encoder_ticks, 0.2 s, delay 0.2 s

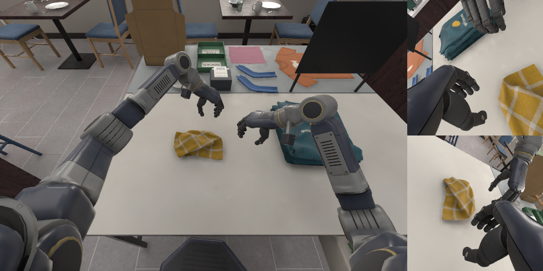R joints 45 46 -56 98 66 -85 -31, 489 -126 943, 4 6 -100, 46 88 7, 45, tips 15 17 124, 21 76 125, 4 77 125, -13 78 122, -27 80 109. L joints 10 71 -56 43 82 -79 -59, 615 27 927, -1 4 -100, -12 99 4, 40, tips 14 -19 124, 21 -74 125, 4 -74 125, -13 -75 122, -28 -77 110. Torso joints 576. Base. Head 5 52. Camera 109 6 1430, 61 5 -79, 9 -100 0
2558,2574,1414,3162,2803,1084,1691,45,15,17,124,21,76,125,4,77,125,-13,78,122,-27,80,109,2160,2857,1415,2542,2977,1149,1377,40,14,-19,124,21,-74,125,4,-74,125,-13,-75,122,-28,-77,110,576,0,0,2048,2105,2639

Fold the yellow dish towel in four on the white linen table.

2472,2593,1390,3065,2855,1087,1554,44,15,18,124,21,76,125,4,77,125,-13,76,122,-27,79,109,2160,2878,1442,2470,2998,1139,1306,42,15,-20,124,21,-75,125,4,-75,125,-13,-76,122,-27,-76,110,576,0,0,2048,2104,2639
